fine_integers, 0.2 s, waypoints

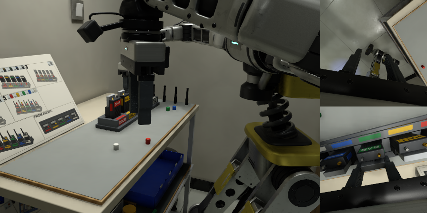R 452 -332 920, 0 0 -100, 34 94 0, 44. L 350 336 1039, 0 0 -100, 33 -94 0, 54. Base. Camera 312 781 1180, 1 -96 -28, -100 -2 4
45181,-33222,91954,-5433,-30915,26,4416,34965,33563,103892,30927,5304,25,5417,0,0,0

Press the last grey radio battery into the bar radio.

45180,-33225,90954,-5444,-30921,-12,3416,35018,33544,103915,30930,5303,17,5417,-2,-1,0
